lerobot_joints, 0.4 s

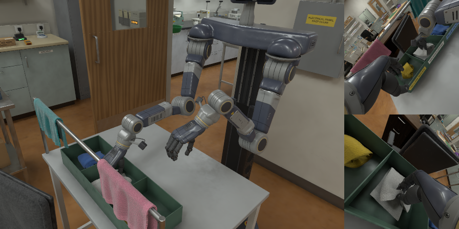R joints -21 42 25 49 -18 -55 3, 657 -114 61, -7 0 -100, 100 0 -7, 3, tips 13 35 125, 23 52 126, 4 54 126, -13 48 122, -27 49 109. L joints 4 27 -13 106 16 -91 -9, 518 106 243, 8 -4 -100, -90 42 -9, 43, tips 15 -18 124, 21 -76 125, 4 -76 125, -13 -76 122, -27 -78 109. Torso joints 678. Base. Camera 1069 623 794, -62 -63 -46, -73 68 4
{"right_j1.pos": -20.9, "right_j2.pos": 42.5, "right_j3.pos": 25.2, "right_j4.pos": 48.9, "right_j5.pos": -18.3, "right_j6.pos": -55.2, "right_j7.pos": 2.6, "right_grip.pos": 3, "right_thumb_x.pos": 12.6, "right_thumb_y.pos": 35.2, "right_thumb_z.pos": 125.0, "right_index_x.pos": 22.6, "right_index_y.pos": 52.5, "right_index_z.pos": 125.8, "right_middle_x.pos": 3.5, "right_middle_y.pos": 53.7, "right_middle_z.pos": 126.2, "right_ring_x.pos": -13.0, "right_ring_y.pos": 47.7, "right_ring_z.pos": 121.8, "right_little_x.pos": -27.5, "right_little_y.pos": 49.2, "right_little_z.pos": 109.3, "left_j1.pos": 4.1, "left_j2.pos": 27.3, "left_j3.pos": -13.0, "left_j4.pos": 106.2, "left_j5.pos": 16.0, "left_j6.pos": -91.0, "left_j7.pos": -8.8, "left_grip.pos": 45, "left_thumb_x.pos": 14.7, "left_thumb_y.pos": -17.9, "left_thumb_z.pos": 124.0, "left_index_x.pos": 20.8, "left_index_y.pos": -76.0, "left_index_z.pos": 125.4, "left_middle_x.pos": 3.9, "left_middle_y.pos": -76.0, "left_middle_z.pos": 125.3, "left_ring_x.pos": -13.0, "left_ring_y.pos": -75.9, "left_ring_z.pos": 121.5, "left_little_x.pos": -27.4, "left_little_y.pos": -78.1, "left_little_z.pos": 109.3, "t1.pos": 677.7, "forward.pos": 0.0, "left.pos": 0.0, "turn_left.pos": 0.0}

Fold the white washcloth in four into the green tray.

{"right_j1.pos": -20.4, "right_j2.pos": 43.3, "right_j3.pos": 25.4, "right_j4.pos": 46.6, "right_j5.pos": -18.4, "right_j6.pos": -57.8, "right_j7.pos": 2.5, "right_grip.pos": 0, "right_thumb_x.pos": 17.5, "right_thumb_y.pos": 60.7, "right_thumb_z.pos": 114.8, "right_index_x.pos": 19.5, "right_index_y.pos": 39.7, "right_index_z.pos": 120.9, "right_middle_x.pos": 4.3, "right_middle_y.pos": 45.5, "right_middle_z.pos": 122.3, "right_ring_x.pos": -12.8, "right_ring_y.pos": 47.9, "right_ring_z.pos": 121.4, "right_little_x.pos": -27.6, "right_little_y.pos": 49.2, "right_little_z.pos": 109.3, "left_j1.pos": 4.1, "left_j2.pos": 27.3, "left_j3.pos": -13.0, "left_j4.pos": 106.2, "left_j5.pos": 16.0, "left_j6.pos": -91.0, "left_j7.pos": -8.8, "left_grip.pos": 45, "left_thumb_x.pos": 14.9, "left_thumb_y.pos": -17.7, "left_thumb_z.pos": 124.0, "left_index_x.pos": 20.8, "left_index_y.pos": -76.0, "left_index_z.pos": 125.4, "left_middle_x.pos": 3.9, "left_middle_y.pos": -76.1, "left_middle_z.pos": 125.2, "left_ring_x.pos": -13.0, "left_ring_y.pos": -75.9, "left_ring_z.pos": 121.5, "left_little_x.pos": -27.5, "left_little_y.pos": -78.2, "left_little_z.pos": 109.3, "t1.pos": 677.7, "forward.pos": -0.1, "left.pos": 0.0, "turn_left.pos": 0.0}
